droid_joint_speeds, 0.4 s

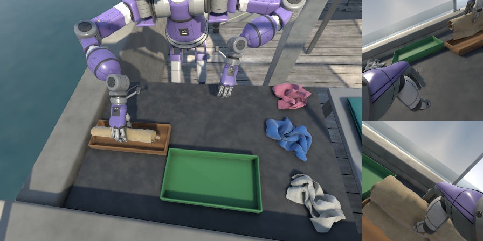R joints 123 45 -107 89 46 -47 72, 684 -215 936, 23 2 -97, 97 -7 23, 47, tips 16 16 124, 21 79 126, 4 78 125, -13 76 122. L joints 116 79 -104 139 44 -53 78, 421 195 902, 0 -24 -97, -100 3 0, 32, tips 14 -23 124, 21 -71 126, 4 -71 125, -13 -71 122. Torso joints 397. Base. Camera 1050 122 1647, -52 -12 -85, -7 99 -11

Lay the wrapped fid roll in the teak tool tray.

[-0.15, -0.10, -0.05, -0.37, -0.02, 0.30, -0.07, 0.66, 0.000, 0.000, 0.000, 0.000, 0.000, 0.000, 0.000, 0.000, 0.000, 0.000, 0.000, 0.000, -0.01, 0.00, -0.01, 0.00, -0.02, 0.01, 0.01, 0.66, 0.000, 0.000, 0.000, 0.000, 0.000, 0.000, 0.000, 0.000, 0.000, 0.000, 0.000, 0.000, 0.004, 0.000, 0.000, 0.000]
